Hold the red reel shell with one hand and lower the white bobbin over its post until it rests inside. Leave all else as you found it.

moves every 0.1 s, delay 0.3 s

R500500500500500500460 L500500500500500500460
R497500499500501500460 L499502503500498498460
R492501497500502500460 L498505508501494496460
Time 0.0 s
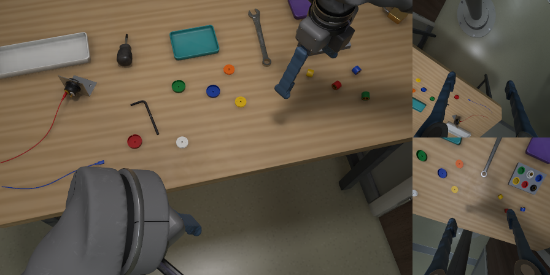C567 R550670358500600500575500567124e631614340 L481644265500600500425500433124e446584189

R484502494500504500500 L496509517501489492500
R477503491500506500460 L494514525502484488460
R470504488500508500460 L492518534502478484460
R464505485500509500460 L490521539503474481462
R460506484500510500471 L488523543503471479500
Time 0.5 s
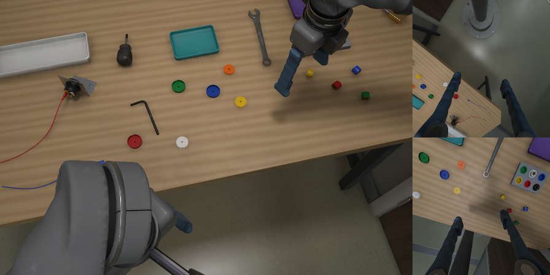C567 R546671356500600500577500564081e629614340 L480646269506600501431505427086e446586190

R459507483500510500500 L488525545504470479500
R459508484500510500500 L488526546504469479500
R460508484501510501500 L488526545504469478500
R460509483501511501500 L487525545504469478500
R460509483500511501500 L487526545504469478500
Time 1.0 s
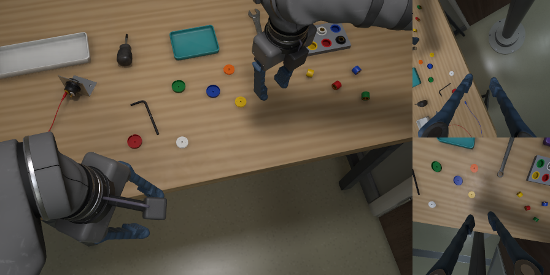C567 R530673350501600499585500553034e614614339 L476655286532594511469522407043e447600195

R460510484500511500500 L487526546504469479500
R460511484500510500500e461507485 L487527545504469479500
R460512484501510501500 L487527545504469479500
R460514484501510501500 L487528544504469478500
R461516484501511501500 L486529544504469478500
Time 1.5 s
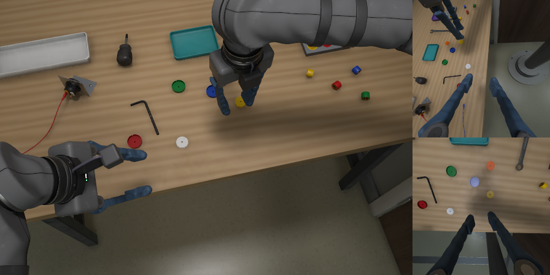C567 R511678343501600499593500537034e594615334 L471668308552577537526527407043e452620202

R462518484500511501500 L486531543504469479500
R466520486500510501500 L487530539504471480500
R471520488500509501500 L489528533503473482500
R478519491501507500500 L491525526503478485500
R484516493501506500500 L493521520502482489500
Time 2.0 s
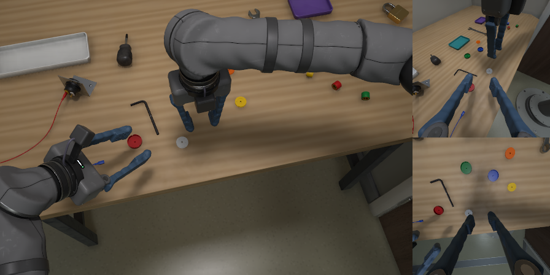C567 R496684336500600500597500523034e580618327 L466679325553560560567515427043e459633206

R489513496 L495516514502487492500
R493510498500503501500 L497511509501490495500
R496506499 L497507505501494497500
hold
R499501499 L499501502501498499500
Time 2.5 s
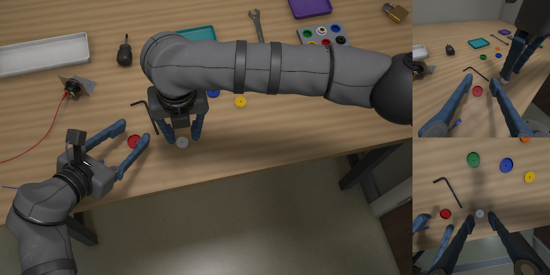C567 R487691333501600500599499514034e569620319 L463689334544548575586502449043e467644210

L500500501
hold
hold
R500501500 L500501500
R500505500 L500505500
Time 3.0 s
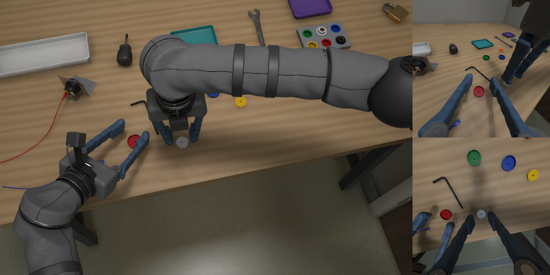C567 R487693333500600500599500513034e569621318 L462690335542547578588500453043e468646209

R500509500 L501509500
R500512500 L501512500
R500513500 L501512501
R500512501 L500512500
R500511501 L500511500
R500508500 L500508500
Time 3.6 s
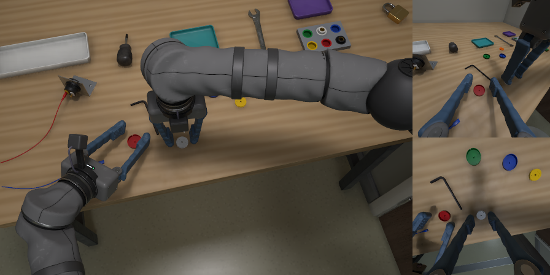C567 R487696333500600500599500513034e568623317 L462693335542547578588500453043e470647210

R500506500 L500506500
R500504500
L500503500
R500502500
hold
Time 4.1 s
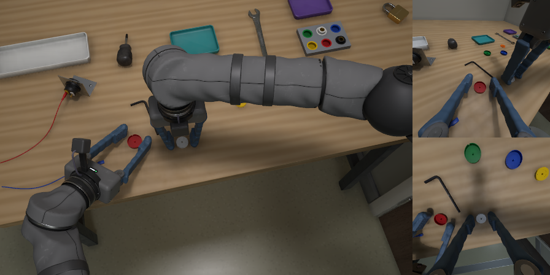C567 R487700333500600500599500513034e568624316 L462697335542546578588500453043e471648212

hold
R500502500500500500490 L500502500499500500490
R500502500500500500490 L500502500499500500490
R500502500500500500490 L500502500500500500490
hold
R500502500500500500497 L500501500500500500490
hold
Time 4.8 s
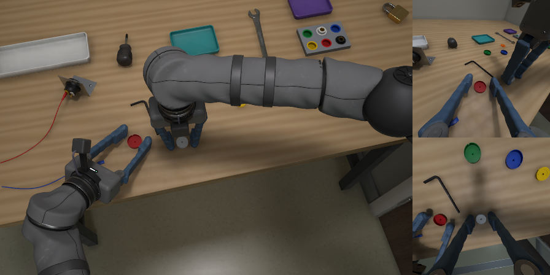C567 R487700333500600500599500513034e568625316 L462697335542547578588500453043e471648212

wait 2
L500501500500500500497
R500501500
R500500500
R500498500
R500494500500499500500
R499489500500497500500
R499486500500493500500
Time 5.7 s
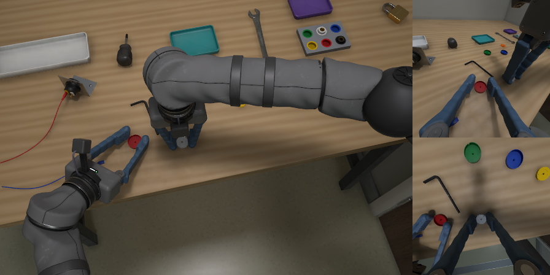C567 R487700333500600500599500513024e568625316 L462697335542547578588500453030e471648212

R499485500500488500500 L500499500
R499485499500483500500 L501497500
R498483499500480500500 L503493499
R496482498500479500500 L507490497
R495481498500478500500 L514490494e496508483
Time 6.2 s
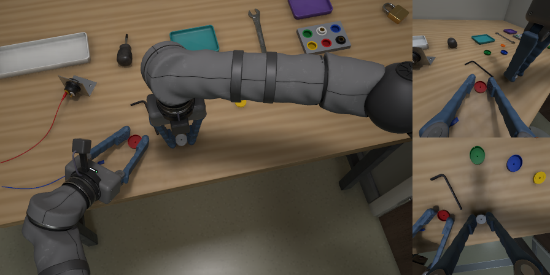C567 R486696333500600500598500520024e568623317 L462697335542547578588500453030e471648212

R494482497500478500500 L520492491e497512478
R493483496500478499500 L525495489
R491484495500478499500 L526499488
R489485494500478500500 L524503489
R488487494500478500500 L518506492
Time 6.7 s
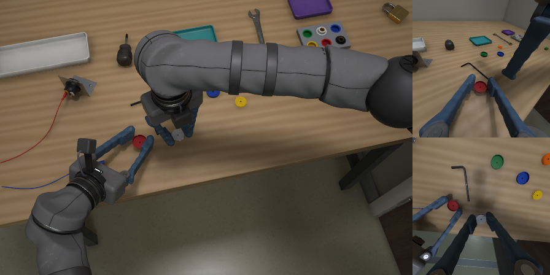C567 R485688332500600500587500549024e567620317 L466694334542547578588500453030e470650206

R487490493500478500500 L513508495500501500500
R486493492500479500500 L507507497
R486496493500482500500 L503506498
R488500494501485500500 L501505499
R490503495501489500500 L500504500
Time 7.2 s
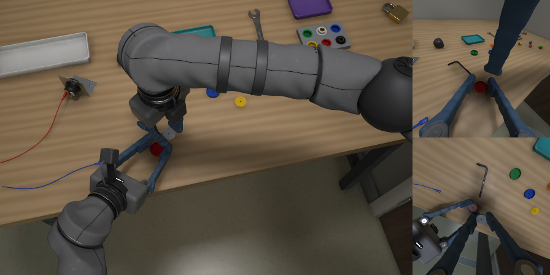C567 R480682330500600500566500575024e562617314 L475695330541547578588500453030e470654199

R494506497500493500500
R497509499
R499509500
R499508500
hold
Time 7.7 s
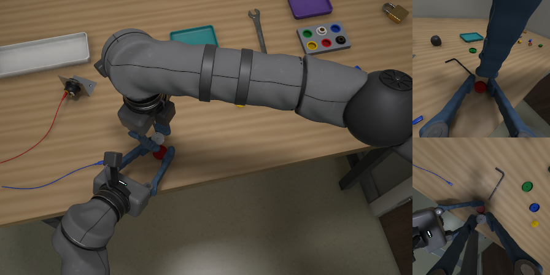C567 R475682327500600500548500588024e556615308 L476697329542547578588500453030e470655198

hold
R500501500
hold
hold
hold
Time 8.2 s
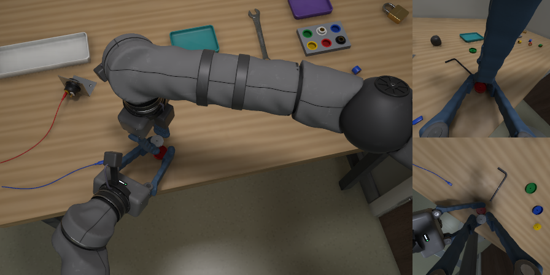C567 R475685327500600500547500588024e556616307 L476697329542547578588500453030e470655199

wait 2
R500507500
R500513500
R500520499
R500521499
R500521500
R500518500
R500515500
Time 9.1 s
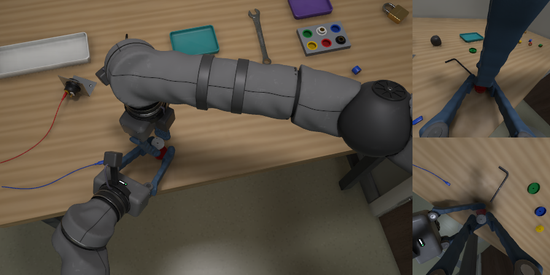C567 R475689327500600500548500588024e555618306 L476697329542547578588500453030e470655199

R500512500
R500509501
R500507500
hold
R500503500
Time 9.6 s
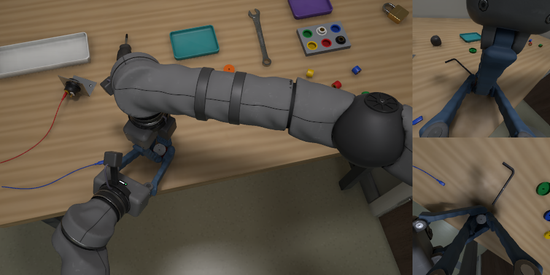C567 R475696327500600500548500588024e554621303 L476697329542547578588500453030e470655199

R500503500
R500503500
hold
hold
R500501500500500500507
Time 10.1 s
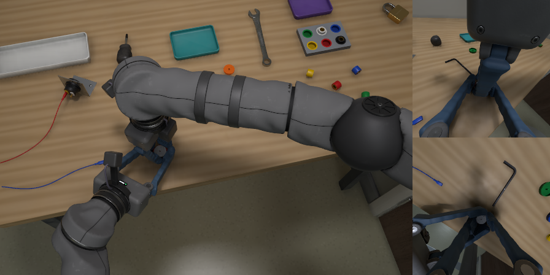C567 R475698327500600500548500588024e554622302 L476697329542547578588500453030e470655199

hold
hold
hold
hold
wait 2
R500496500
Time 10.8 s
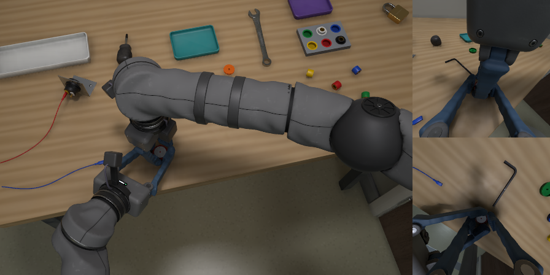C567 R475699327500600500548500588031e554622302 L476697329542547578588500453030e470655199

R500491500
R500481501
R501473501
R501463502
R502457504e507481516
R506457511e509479518
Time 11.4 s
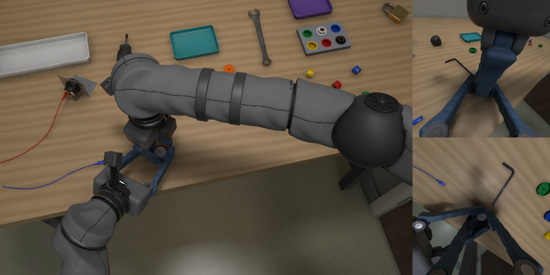C567 R475693327500600500548500588031e555620305 L476697329542547578588500452030e470655199

R511461518
R513472523
R513481523
R510490519
R507495513
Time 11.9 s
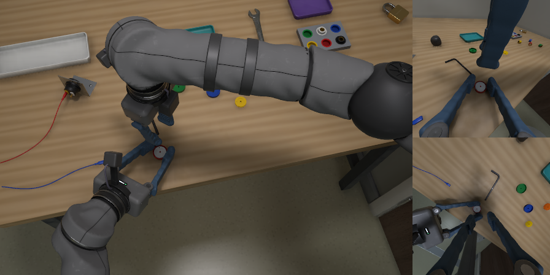C567 R477677331500600500548500588031e558614311 L476697329542547578588500452030e470655199

R504498507
hold
hold
hold
L500500500500500500519
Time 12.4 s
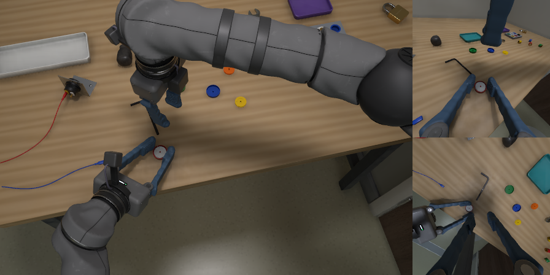C567 R481674338500600500548500588031e561611314 L476697329542547578588500453030e470655199

hold
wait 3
L500501500
L500500500
L500496500
L500490499
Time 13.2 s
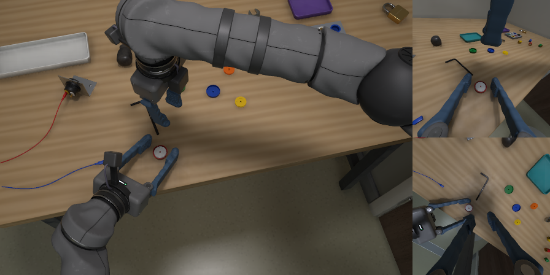C567 R481674338500600500548500588031e561611314 L476697329542547578588500453049e470655199

L498480497
L497473494
L493466488
L491464482
L489469479
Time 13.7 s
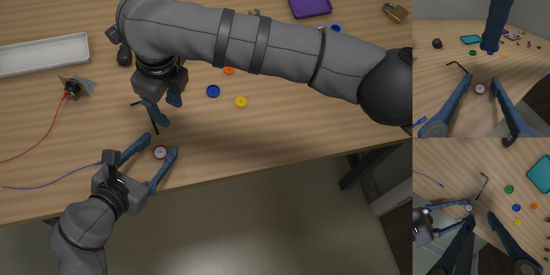C567 R481674338500600500548500588031e561611314 L476691328542547578588500453049e468653197

L490479481
L494489487
hold
hold
hold
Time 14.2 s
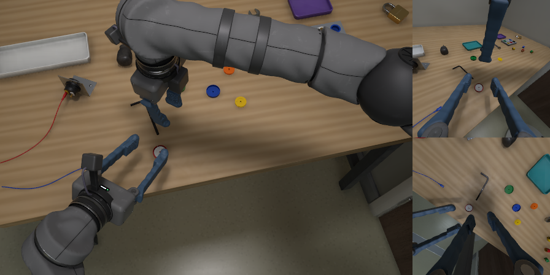C567 R481674338500600500548500588031e561611314 L472680321541547578588500453049e462649189

L499500500
hold
hold
hold
hold
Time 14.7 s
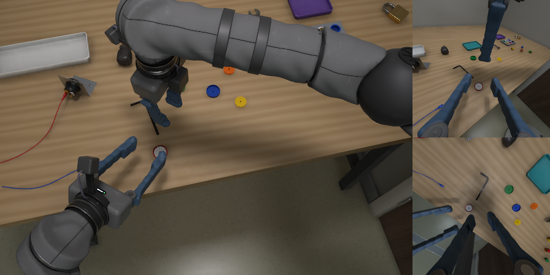C567 R481674338500600500548500588031e561611314 L471680320542547578588500453049e462649188

hold
hold
hold
hold
hold
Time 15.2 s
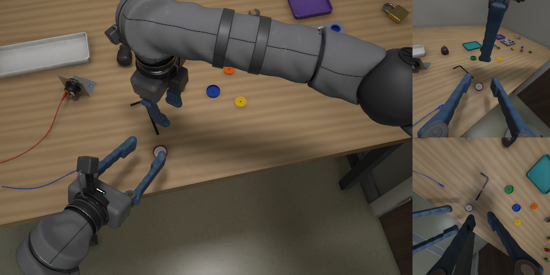C567 R481674338500600500548500588031e561611314 L471680320542547578588500452049e462649188

done
